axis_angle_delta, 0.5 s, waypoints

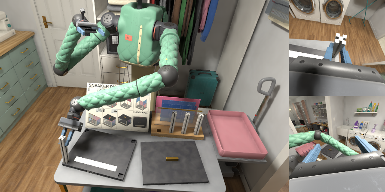R 575 -65 1402, 55 84 -7, 83 -52 20, 110. L 1011 -4 982, 81 8 -58, 14 -99 5, 23. Base. Camera 1466 571 1767, -76 -27 -59, -37 93 5

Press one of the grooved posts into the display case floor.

right position: 0.0 0.0 0.0
left position: 0.8 -0.6 -0.6; rotation: 0.54 0.84 0.00 4.0; gripper: 0.0
base: 0.0 0.0 0.0
